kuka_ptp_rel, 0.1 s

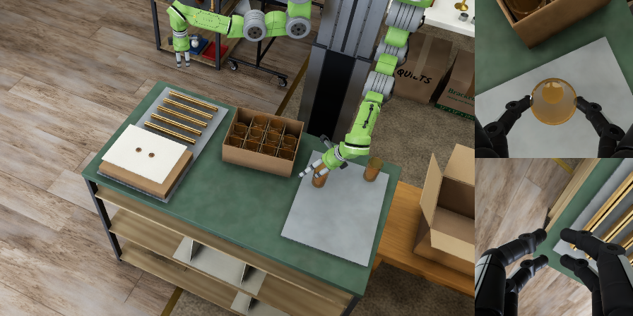R joints 66 -5 74 37 130 134 28, 268 -616 147, 0 0 -100, 81 59 0, 15, tips 19 -15 146, 18 15 147, -18 15 146, -18 -15 147. L joints 1 1 64 34 76 -137 33, 517 108 119, -17 -38 -91, -92 39 0, 126, tips 18 98 131, 18 -104 128, -18 -34 148, -18 35 148. Torso joints 771. Base. Camera 1588 208 1482, -56 -23 -79, -42 91 3

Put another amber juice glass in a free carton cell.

R: GRIP(14.5)
L: PTP_REL {A1 -0.12, A2 -0.11, A3 4.19, A4 -2.54, A5 2.49, A6 -3.13, A7 2.67}
